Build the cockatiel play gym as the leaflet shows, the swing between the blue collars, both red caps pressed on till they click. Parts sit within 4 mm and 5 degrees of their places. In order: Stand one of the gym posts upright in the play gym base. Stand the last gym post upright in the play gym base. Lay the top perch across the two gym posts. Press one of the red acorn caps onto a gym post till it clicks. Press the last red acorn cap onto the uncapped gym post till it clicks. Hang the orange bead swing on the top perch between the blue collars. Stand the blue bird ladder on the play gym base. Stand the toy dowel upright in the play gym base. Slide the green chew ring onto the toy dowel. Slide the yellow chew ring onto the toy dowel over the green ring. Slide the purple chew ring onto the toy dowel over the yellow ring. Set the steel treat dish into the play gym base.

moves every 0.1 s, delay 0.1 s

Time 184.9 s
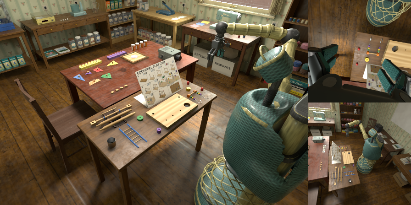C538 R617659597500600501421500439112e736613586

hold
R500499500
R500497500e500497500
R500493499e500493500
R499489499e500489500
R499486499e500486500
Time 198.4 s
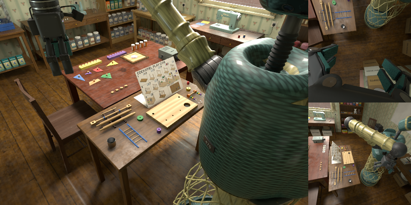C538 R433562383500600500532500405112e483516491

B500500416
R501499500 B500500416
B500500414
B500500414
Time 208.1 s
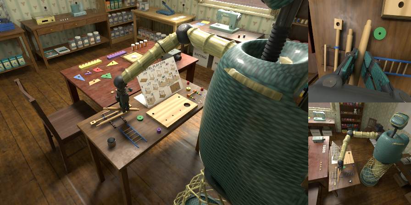C538 R449712509499600507553506416020e544589529

R517486508492501518500
R517487508492500518500
R518487509493500518500e558504525
R520489509493500517500
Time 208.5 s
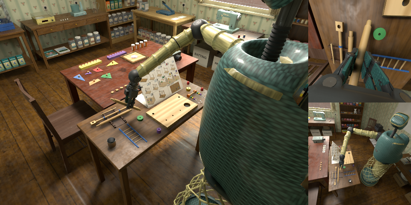C538 R456707513473596496550510414020e566587541

R522490510493500517500
R522488510493500518500
R524488508492501518500e563516514
R526489507492502518500
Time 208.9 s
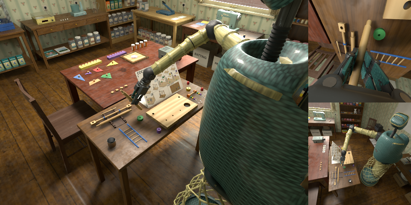C538 R465702517450585487547514413020e591590550

R528491507492503517500
R528491505491506516500
R528491503491508514500
R527493501492509511500
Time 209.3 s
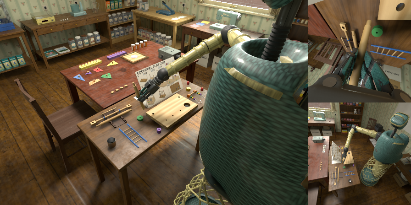C538 R477697519430569482537513408020e616598553

R524495500493509509500
R522496500494510508500
R520497499495510506500
R520497499496510505500
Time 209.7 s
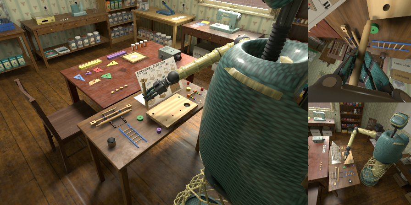C538 R487695519420558486522508403020e640613550

R520498498496510504500
R521500497495511504500e535529483
R522502497496512504500e534527482
R517506498497510503500e525523485
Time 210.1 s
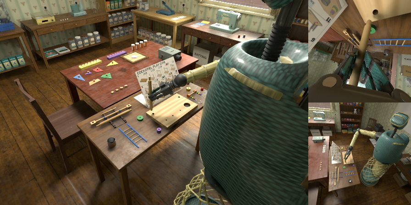C538 R496694519415553495507502400020e656626543

R508510499499505502500e513520489
R502510499500502501500e506517492
R500507499e503511495
R500504499e502508496
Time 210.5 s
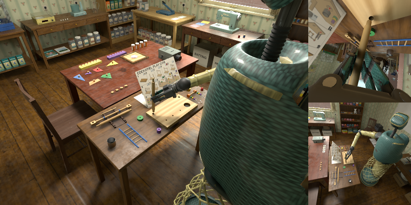C538 R500698518414551501500500400020e663635538

Re502506497
hold
hold
R499500499
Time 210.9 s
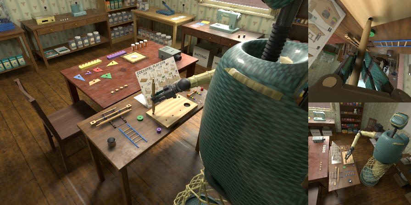C538 R500698518414551501500501400020e664637537

hold
hold
hold
R500499500
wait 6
R499501498500500501500
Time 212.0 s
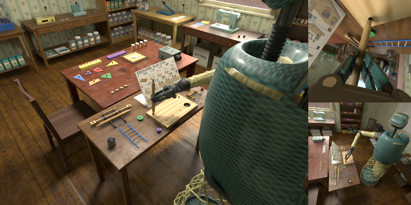C538 R500698518414551501500501400020e664637537

R499503497e502511495
R499505497e503513494
R500505499e502510495
R500505500e502509495
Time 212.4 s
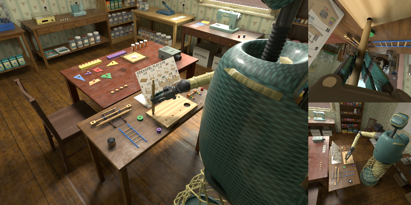C538 R499700517414550500500500400020e664641535

R500507499e502509495
R500508499e501510495
R500509499e501511495
R500510499e501511494
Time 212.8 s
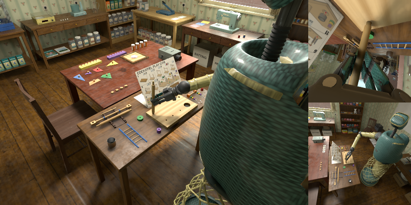C538 R500703517414550501500501400020e665644533

R500510500e501511494
R500507500e501509495
R500504500e501507496
hold
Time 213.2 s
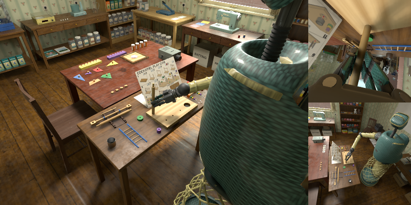C538 R500707517413550500500500400020e665649531

hold
hold
R500502500500500500522
hold
hold
